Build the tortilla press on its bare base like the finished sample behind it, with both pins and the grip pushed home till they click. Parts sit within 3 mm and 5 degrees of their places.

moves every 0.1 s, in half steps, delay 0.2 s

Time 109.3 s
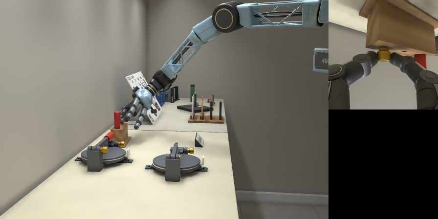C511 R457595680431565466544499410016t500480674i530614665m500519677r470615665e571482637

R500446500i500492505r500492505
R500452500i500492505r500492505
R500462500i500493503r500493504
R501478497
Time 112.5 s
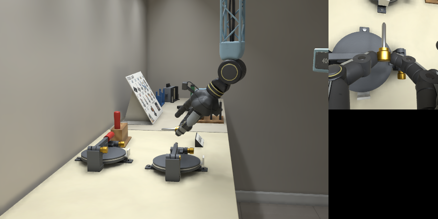C511 R522584577441576527517479596016t500480674i530595676m500519677r470597676e568416556

R552538399
R547544402
R533542424
R515536449
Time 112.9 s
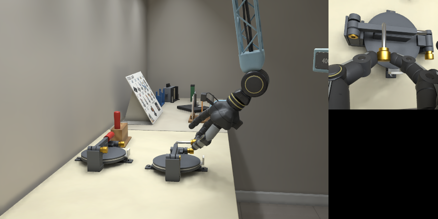C511 R534591555439575526515479597016t500480674i530595676m500519677r470597676e566424538

R505526473
R503516484
hold
hold
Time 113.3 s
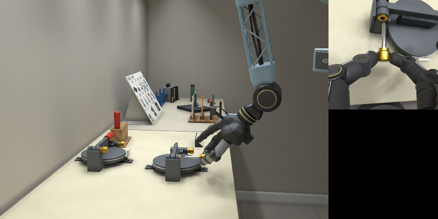C511 R539599543439575526516479596016t500480674i530595676m500519677r470597676e564432527

hold
hold
R495498504
R490498508
